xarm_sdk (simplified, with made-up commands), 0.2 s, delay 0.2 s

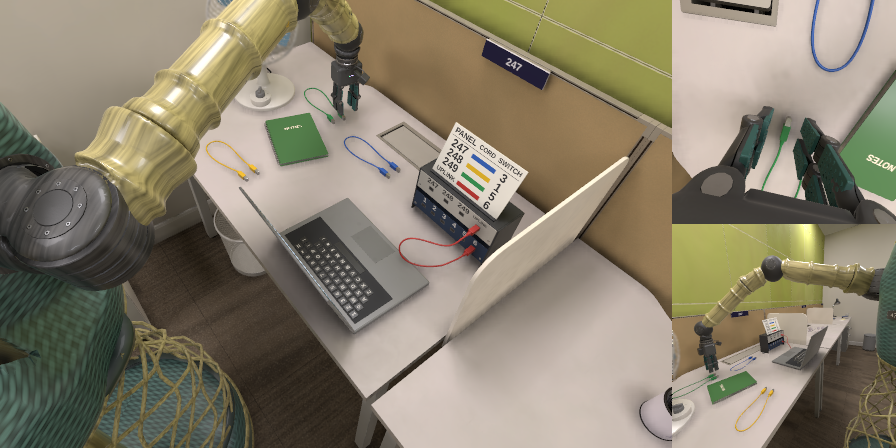R 962 -351 56, 0 0 -100, -67 74 0, 39. Base. Camera -178 -601 895, 61 15 -78, 25 -97 1
arm.set_servo_cartesian([961.6, -350.8, 56.0, -179.7, 0.0, -137.8])
arm.set_gripper_position(293)
base.move(0.0, 0.0, 0.0)

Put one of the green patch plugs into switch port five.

arm.set_servo_cartesian([954.7, -349.6, 30.9, -179.7, 0.0, -136.5])
arm.set_gripper_position(179)
